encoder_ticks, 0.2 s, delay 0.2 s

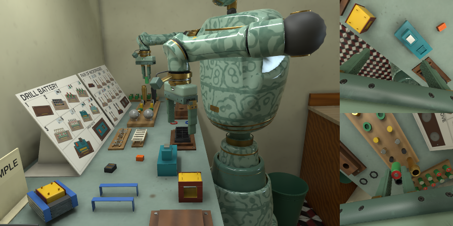R joints 93 119 -85 122 127 -109 -1, 235 -544 993, -1 -1 -100, 62 -78 0, 21. L joints 102 50 -99 113 121 -101 95, 449 219 960, 0 0 -100, 0 -100 0, 110. Torso joints 311. Base. Camera 789 808 1198, -44 -85 -29, -88 47 -3
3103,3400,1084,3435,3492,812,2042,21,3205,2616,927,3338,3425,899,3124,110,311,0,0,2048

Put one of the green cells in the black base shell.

3084,3240,1113,3509,3495,809,2239,0,3202,2615,927,3336,3423,901,3122,110,313,0,0,2048
